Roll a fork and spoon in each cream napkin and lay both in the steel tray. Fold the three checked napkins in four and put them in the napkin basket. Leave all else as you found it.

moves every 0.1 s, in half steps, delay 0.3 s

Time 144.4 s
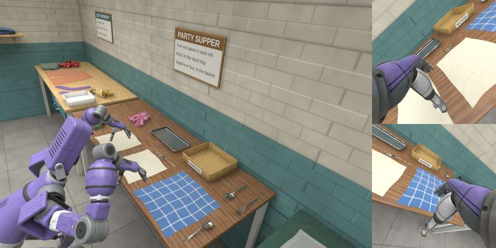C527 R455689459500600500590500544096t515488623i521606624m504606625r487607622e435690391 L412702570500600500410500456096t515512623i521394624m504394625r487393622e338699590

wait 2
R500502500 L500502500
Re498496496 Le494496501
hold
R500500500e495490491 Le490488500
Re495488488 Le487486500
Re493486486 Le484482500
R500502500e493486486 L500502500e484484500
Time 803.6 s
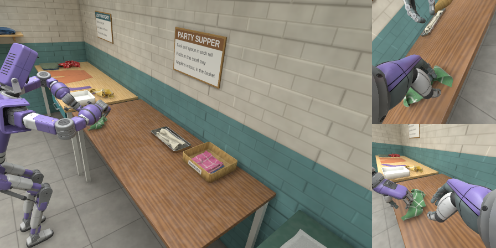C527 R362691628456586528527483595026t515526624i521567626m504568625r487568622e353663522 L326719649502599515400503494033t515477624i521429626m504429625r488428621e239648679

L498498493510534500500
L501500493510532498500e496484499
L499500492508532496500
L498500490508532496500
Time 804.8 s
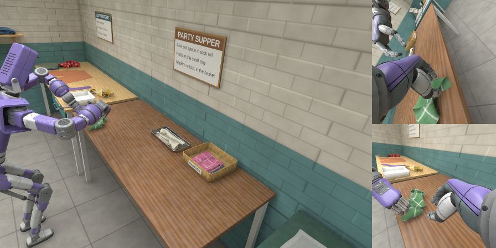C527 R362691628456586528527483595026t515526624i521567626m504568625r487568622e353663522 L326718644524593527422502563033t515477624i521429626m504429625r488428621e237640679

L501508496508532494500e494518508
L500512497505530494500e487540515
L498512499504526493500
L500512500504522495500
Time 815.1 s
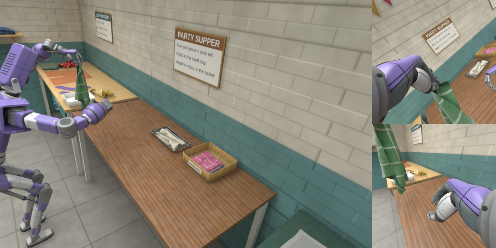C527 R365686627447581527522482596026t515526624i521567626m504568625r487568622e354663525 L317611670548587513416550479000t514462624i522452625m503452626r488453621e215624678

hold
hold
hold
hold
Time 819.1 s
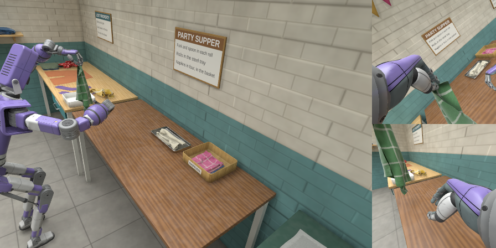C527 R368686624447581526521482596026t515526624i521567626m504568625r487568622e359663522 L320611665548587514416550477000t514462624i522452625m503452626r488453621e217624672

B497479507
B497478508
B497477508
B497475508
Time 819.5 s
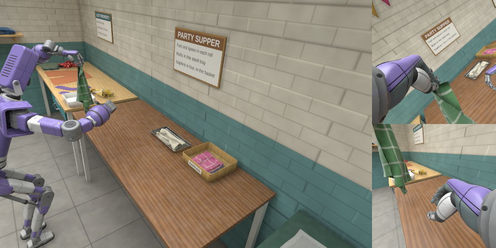C527 R372686620446581525519482597026t515526624i521567626m504568625r487568622e365663518 L323611661548587515417550476000t514462624i522452625m503452626r488453621e220624666

B497473509
B496472510
B496470510
B496470510
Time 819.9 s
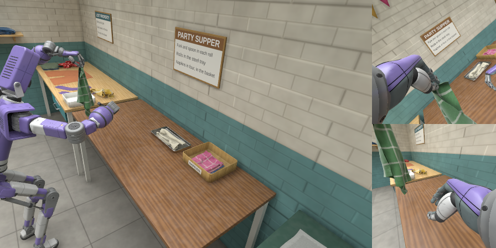C527 R377686615446581524517482597026t515526624i521567626m504568625r487568622e372663513 L327611655547587516417550474000t514462624i522452625m503452626r488453621e224624658

B496468511
B496467511
B496465511
B495465511
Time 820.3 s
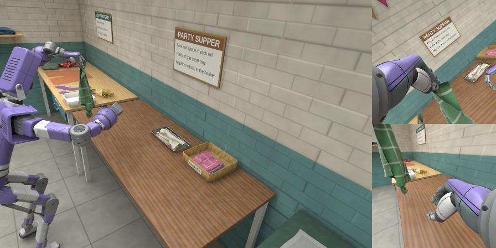C527 R383686610445581522514482597026t515526624i521567626m504568625r487568622e382663508 L332611648547587517418550471000t514462624i522452625m503452626r488453621e229624648

B495463513
B495463513
B495462513
B495462512
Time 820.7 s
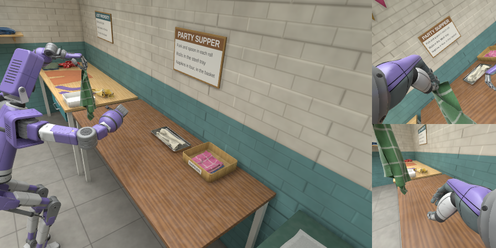C527 R391686604444581520510482598026t515526624i521567626m504568625r487568622e393663501 L339611640546587519419550469000t514462624i522452625m503452626r488453621e236624636

B495460513
B495460514
B495459514
B495458514
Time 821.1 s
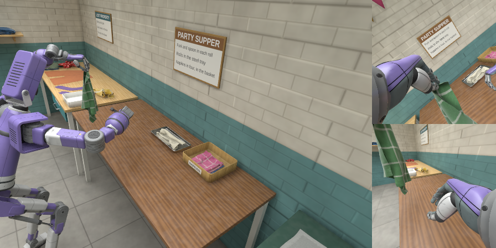C527 R400686597444581518507482598026t515526624i521567626m504568625r487568622e406663495 L346611632546587520421550466000t514462624i522452625m503452626r488453621e244624624

B495459514
B495458514
B495458514
B494457514
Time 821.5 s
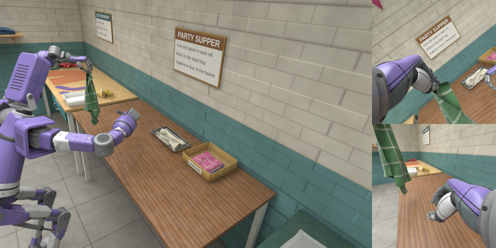C527 R409686591443581516503482598026t515526624i521567626m504568625r487568622e419663489 L355611623545587522422550462000t514462624i522452625m503452626r488453621e252624611

B494457515
B495457515
B495457515
B495457514
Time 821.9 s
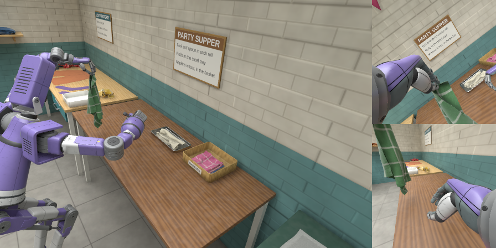C527 R419686584442581514499482598026t515526624i521567626m504568625r487568622e434663483 L363611614544587524424550459000t514462624i522452625m503452626r488453621e261624598

B494457514
B494457514
B495459514
B495459514
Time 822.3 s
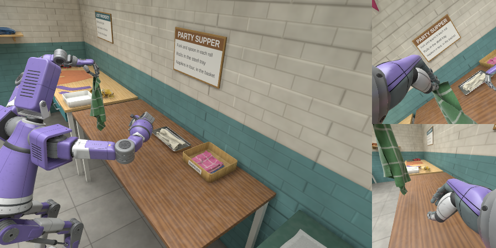C527 R430686579442581511494482598026t515526624i521567626m504568625r487568622e448663478 L373611606543587526425550456000t514462624i522452625m503452626r488453621e272624585

B495459514
B495459514
B495460513
B495460513
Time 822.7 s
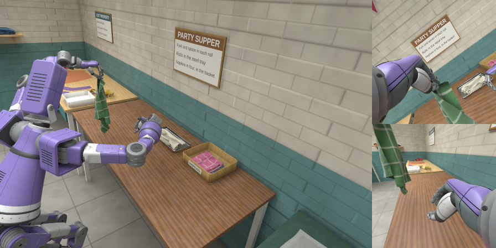C527 R440686574441581509490483598026t515526624i521567626m504568625r487568622e463663474 L382611599542587528427550453000t514462624i522452625m503452626r488453621e282624574

B495461513
B495463513
B495463512
B495464512
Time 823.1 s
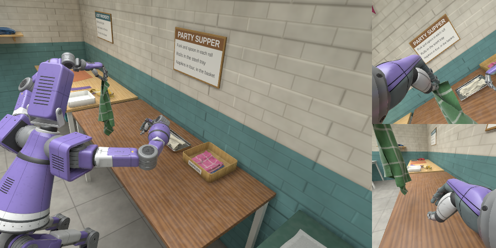C527 R451686569441580506487482598026t515526624i521567626m504568625r487568622e477663470 L391611591540587529429550450000t514462624i522452625m503452626r488453621e292624563

B496465512
B496466512
B496467511
B496468511
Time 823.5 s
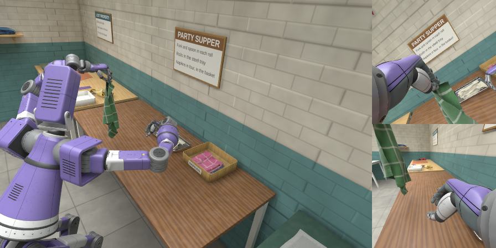C527 R460686565441581504483482597026t515526624i521567626m504568625r487568622e490663467 L400611585539587531431550448000t514462624i522452625m503452626r488453621e302624553

B496470510
B496471510
B496472509
B496473509
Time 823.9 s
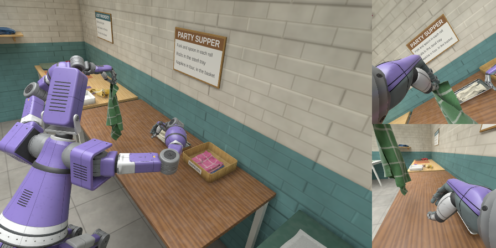C527 R468686562441580502480482596026t515526624i521567626m504568625r487568622e501663465 L408611580538587532433550445000t514462624i522452625m503452626r488453621e311624545

B497474508
B497476508
B497478508
B497480507
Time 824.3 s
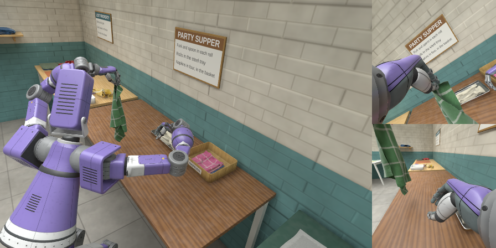C527 R476686559441580501478482596026t515526624i521567626m504568625r487568622e511663463 L414611576537587533434550444000t514462624i522452625m503452626r488453621e318624538

B497481506
B498483506
B498484506
B498486505
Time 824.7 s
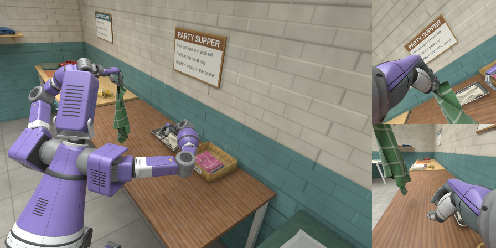C527 R481686557441581500476482595026t515526624i521567626m504568625r487568622e519663462 L419611573537587534435550442000t514462624i522452625m503452626r488453621e324624533

B498487504
B499489503
B499491503
B499493503
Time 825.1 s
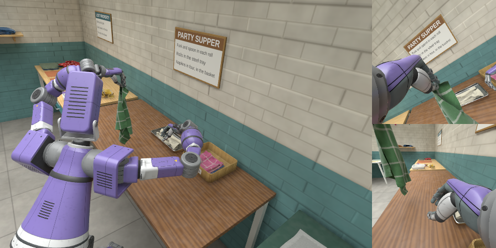C527 R485686556441580499474482595026t515526624i521567626m504568625r487568622e524663461 L423611571536587534436550441000t514462624i522452625m503452626r488453621e329624530

B499495502
B499496501
hold
hold
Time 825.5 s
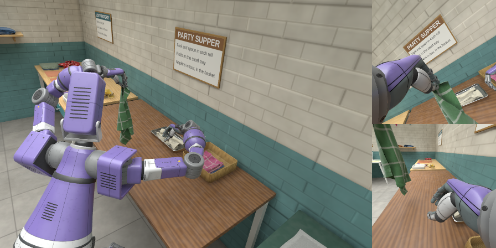C527 R487686556441580498473482595026t515526624i521567626m504568625r487568622e527663461 L425611570536587535437550441000t514462624i522452625m503452626r488453621e331624528

hold
hold
hold
hold
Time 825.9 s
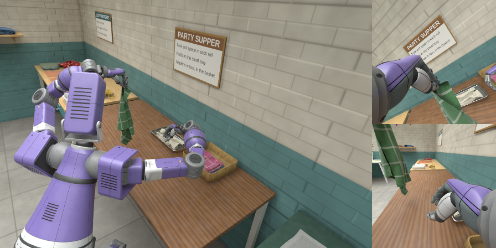C527 R487686555441581498473482595026t515526624i521567626m504568625r487568622e527663461 L425611570536587535437550441000t514462624i522452625m503452626r488453621e331624528

hold
hold
hold
hold
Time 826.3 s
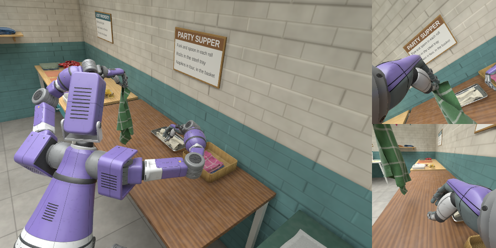C527 R487686555441581498473482595026t515526624i521567626m504568625r487568622e527663461 L425611570536587535437550441000t514462624i522452625m503452626r488453621e331624528

R496498499500506503500m500501500
R488494498499512504500t500501500m500499500
R483492496496518507500
R477490497497522510500
R473490496497528510500
R468490495497528510500
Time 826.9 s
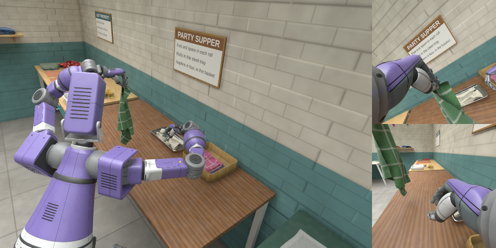C527 R486685555439579501479482596026t515526624i521567626m504567625r487568622e528663458 L425611570536587535437550441000t514462624i522452625m503452626r488453621e331624528

R467488493497530513500
R467490493497530513500
R464490494497530513500
R462492492497530513500
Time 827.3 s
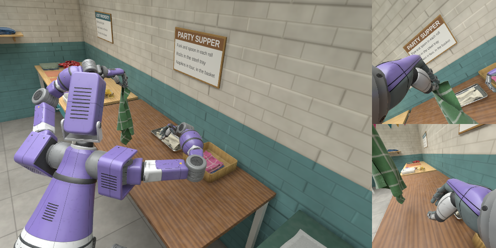C527 R480683555434574512499484599025t515527624i521567626m504567625r487568622e529661453 L425611570536587535437550441000t514462624i522452625m503452626r488453621e331624528

R461492494497530513500
R464492494496530512500
R461494494497530513500
R459494493499530514500
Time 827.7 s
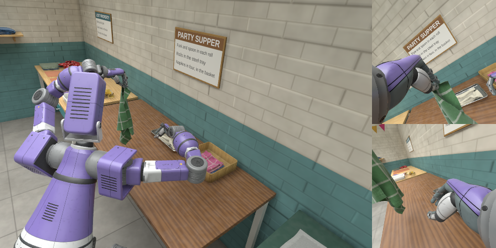C527 R472681554432569525522487597025t515527624i521567626m504567625r487568622e530660450 L425611570536587535437550441000t514462624i522452625m503452626r488453621e331624528

R456496490500530513500e495502522
R454494490501532511500e496504530
R450494488503532513500e493510541
R450496488503530513500e484512554
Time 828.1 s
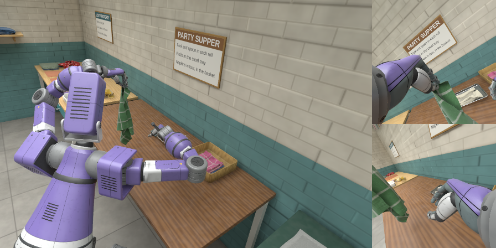C527 R463679553432563538543492590025t515527624i521567626m504567625r487568622e529660452 L425611570536587535437550441000t514462624i522452625m503452626r488453621e331624528

R448496488503530513500e478512568
R448498491503530513500e471512580
R450498495503530513500
R455500502501530511500
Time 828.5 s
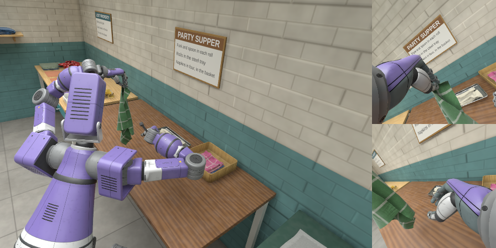C527 R453678551438557554562494578025t515527624i521567626m504567625r487568622e527662462 L425610570536587535437550441000t514462624i522452625m503452626r488453621e331624528

R457502506502528510500
R459508513503526505500
R461514520503524503500
R463518524503520503500e436512569
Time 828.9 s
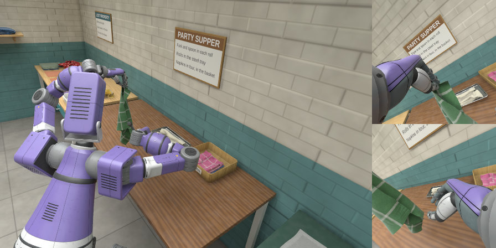C527 R444677550446551567578499563025t515527624i521567626m504567625r487568622e518665481 L425611570536587535437550441000t514462624i522452625m503452626r488453621e331624528

R467520527503516503500
R472520531502512501500
R480520530500508500500e464528525
R484516529500506500500e470534517
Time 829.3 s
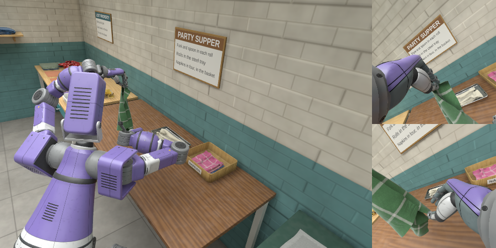C527 R436680555456547576587500550025t515527624i521567626m504567625r487568622e505669496 L425611570536587535437550441000t514462624i522452625m503452626r488453621e331624528

R492514522500504500500e480526509
R495510516500504500500
R498504509
hold
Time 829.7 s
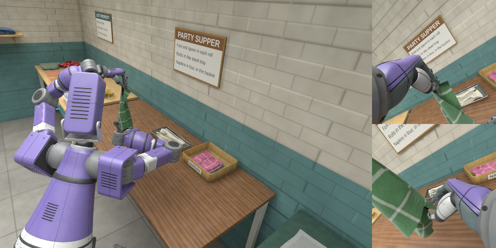C527 R432684561461547579590500544025t515527624i521567626m504567625r487568622e499674500 L425611570536587535437550441000t514462624i522452625m503452626r488453621e331624528

hold
hold
hold
hold
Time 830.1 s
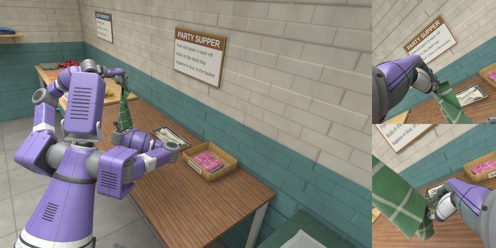C527 R432685563462547580590500543025t515527624i521567626m504567625r487568622e498675500 L425611570536587535437550441000t514462624i522452625m503452626r488453621e331624528

hold
hold
hold
hold
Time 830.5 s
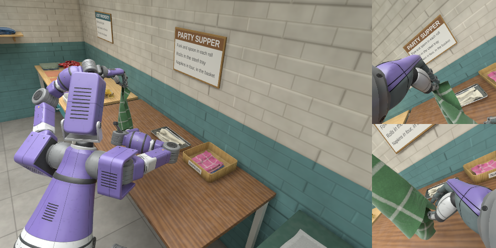C527 R431685563462547580590500543025t515527624i521567626m504567625r487568622e498675500 L425611570536587535437550441000t514462624i522452625m503452626r488453621e331624528

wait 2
R501502506500502500500
R502502510501504498500
R503502513501506498500
R503502513500506500500e489512504
R502502510500504500500
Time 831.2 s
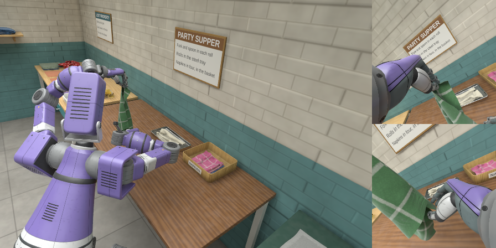C527 R432685564462547580591500542025t515527624i521567626m504567625r487568622e498675501 L425611570536587535437550441000t514462624i522452625m503452626r488453621e331624528

R502500504500502500500
hold
hold
hold
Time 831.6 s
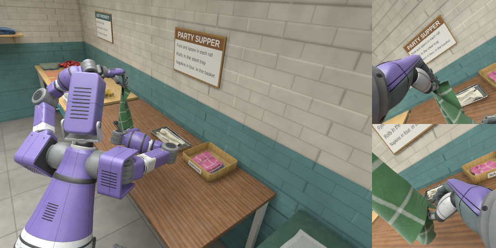C527 R432685566465547581592500539025t515527624i521567626m504567625r487568622e496677501 L425611570536587535437550441000t514462624i522452625m503452626r488453621e331624528

hold
Rt500504500i500494499m500496500r500494500
hold
Rt500504500i500494500m500496500r500494500
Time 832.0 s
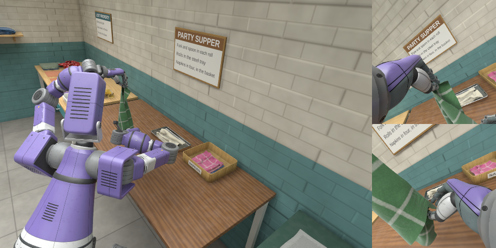C527 R432685566466547581592500539025t515527624i521567626m504567625r487568622e496676501 L425611570536587535437550441000t514462624i522452625m503452626r488453621e331624528

Rt500503500i500496500m500496500r500494500
Rt500503500i500496500m500496500r500494500
Rt500503500i500495500m500496500r500494500
Rt500504500i500496500m500496500r500494500
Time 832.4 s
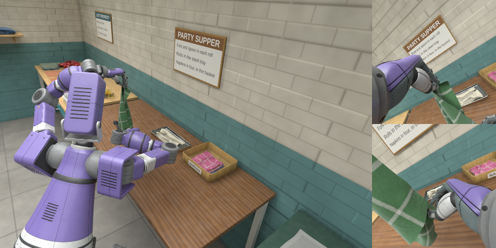C527 R432685566465547581592500539015t515531624i521561625m504562625r487561622e496676501 L425611570536587535437550441000t514462624i522452625m503452626r488453621e331624528

Rt499504500i500495500m500496500r500494500
Rt499504500i500495500m500495500r500494499
Rt500504500i500495500m500495500r500495499
Rt500504500i500494499m500495500
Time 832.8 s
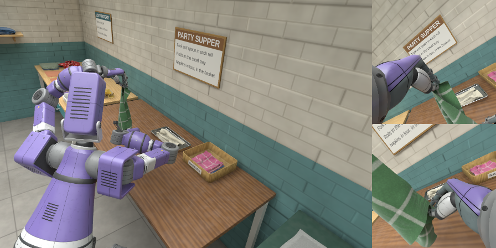C527 R432685566465547581592500539006t516535624i521555625m504557625r487553622e496676501 L425611570536587535437550441000t514462624i522452625m503452626r488453621e331624528

Rt500505500m500495500r500498500
Rt500506500m500495500
Rt501507498i499495498m500498499
Rt502516494i499489496m500496498
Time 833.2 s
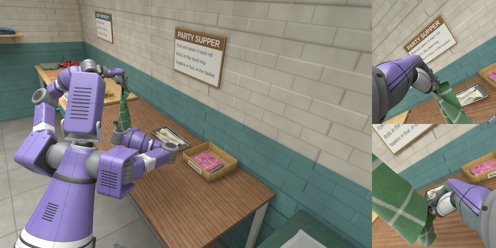C527 R432685566465547581592500539000t515537625i521551626m504552626r487548621e496676501 L425611570536587535437550441000t514462624i522452625m503452626r488453621e331624528

Rt503524490i498484493m501494496
Rt503525490i498484493m501493497
hold
hold
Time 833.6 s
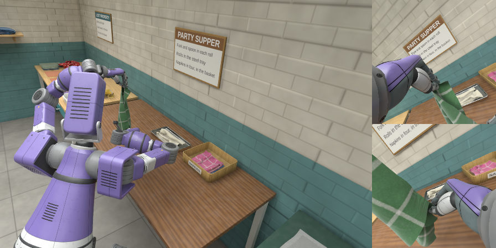C527 R432685566465547581592500539000t515539625i522551626m504549625r487547621e496676501 L425611570536587535437550441000t514462624i522452625m503452626r488453621e331624528

hold
Rm500495497
hold
hold
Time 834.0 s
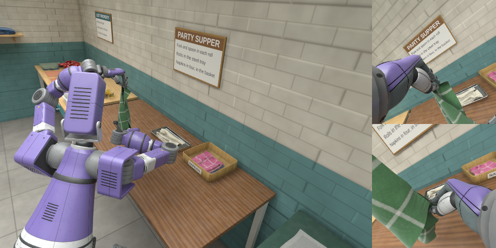C527 R432685566465547581592500539000t514540625i522550626m505548625r487547621e496676501 L425611570536587535437550441000t514462624i522452625m503452626r488453621e331624528

hold
hold
hold
hold
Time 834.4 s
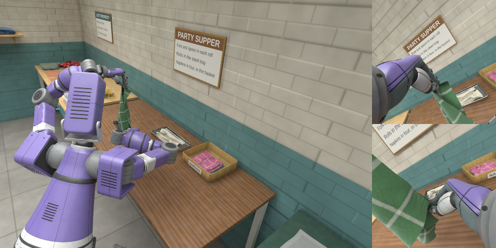C527 R432685566465547581592500539000t514540625i522551626m504548625r487547621e496676501 L425611570536587535437550441000t514462624i522452625m503452626r488453621e331624528

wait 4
R510494500497496497500 L499500502
R520486501497492495500 L497500503500498500500
R532476503495488491500 L496500505500496500500
R539472503492486488500 L495500506499494502500
R545466505491482485500 L492500509499494502500
R549464506491480485500e554458456 L491502511500494500500
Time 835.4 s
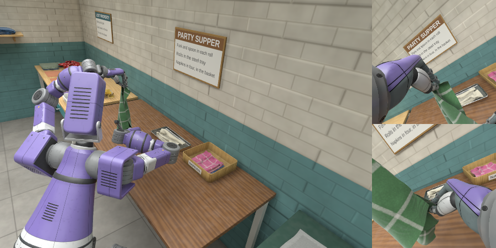C527 R435683566464549579590498543000t514540625i522551626m504548625r487547621e501674499 L425611570536587535437550440000t514462624i522452625m503452626r488453621e331624528

R549462506490480484500 L490502512500492500500
R545462508490482484500 L490502512499492502500
R544462510490480484500 L489502514499494502500
R541462510490480484500 L489504514498494499500
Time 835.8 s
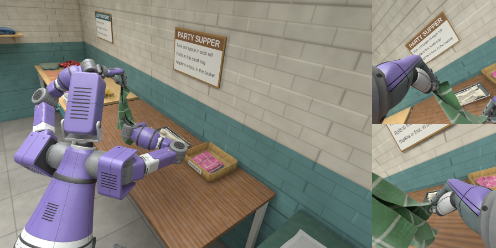C527 R444677567460558571584492554000t514540625i522551626m504548625r487547621e511666490 L423611572534587536440549437000t514462624i522452625m503452626r488453621e331624527

R538462513490482484500 L489504514498492499500
R536460516490482484500 L487504515499492502500
R531462515491484482500e509468486 L486504517499492502500
R530460517494484479500e506466489 L486508520499492502500
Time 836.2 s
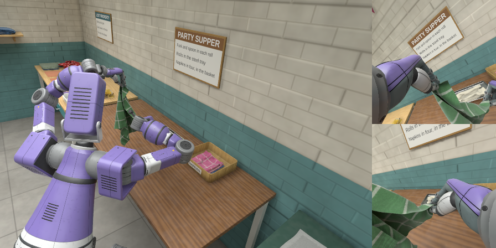C527 R453669568458568560574487566000t514541625i522551626m504548625r487547621e517659484 L421612575532587537443549434000t514462624i522452625m503452626r488453621e331624527

R527458517495486478500e500468497 L485512521499492502500
R529456518493486477500e496466502 L485516524497492503500
R526454516492486478500 L486516527496492502500
R526456516494486479500 L486518527496492502500
